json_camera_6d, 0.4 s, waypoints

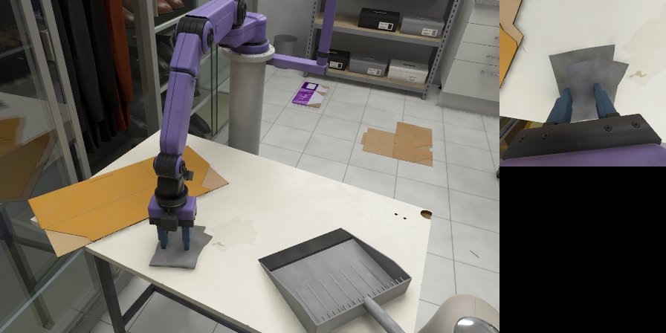R -171 174 885, -5 82 57, 100 6 0, 42. Camera 677, 5 -81 -58
{"arm": {"position": [-0.171, 0.174, 0.885], "rotation": [0.038, -0.571, 0.820, 0.998, 0.064, -0.002], "gripper": 0.042}}

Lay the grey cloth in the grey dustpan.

{"arm": {"position": [-0.167, 0.173, 0.893], "rotation": [0.039, -0.576, 0.816, 0.998, 0.064, -0.003], "gripper": 0.042}}
